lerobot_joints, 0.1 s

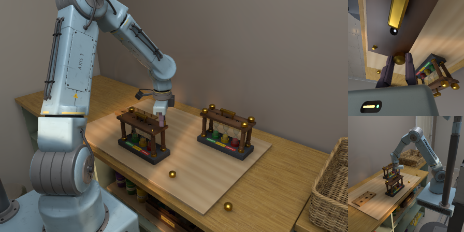R joints -38 27 -35 118 11 49 30, 482 79 167, 0 1 -100, 82 57 0, 25. Torso joints 571. Base. Camera -135 -514 614, 67 59 -45, 65 -76 -1
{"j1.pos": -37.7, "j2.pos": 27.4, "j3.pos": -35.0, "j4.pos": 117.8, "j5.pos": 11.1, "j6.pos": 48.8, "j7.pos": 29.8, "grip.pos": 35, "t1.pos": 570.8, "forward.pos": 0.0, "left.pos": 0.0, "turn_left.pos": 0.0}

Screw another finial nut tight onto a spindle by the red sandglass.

{"j1.pos": -42.3, "j2.pos": 29.9, "j3.pos": -42.8, "j4.pos": 117.5, "j5.pos": 16.0, "j6.pos": 51.7, "j7.pos": 50.6, "grip.pos": 0, "t1.pos": 570.8, "forward.pos": 0.0, "left.pos": 0.1, "turn_left.pos": 0.0}
